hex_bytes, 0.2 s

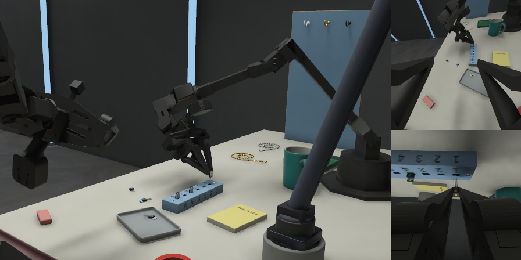R 38 309 976, 59 63 -51, 60 9 80, 9. L -167 158 731, 36 34 87, 86 23 -45, 66. Camera 367, 0 21 98, 100 -2 0

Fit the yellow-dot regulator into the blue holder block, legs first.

80D80180A7F980280DE90800800800800800800000
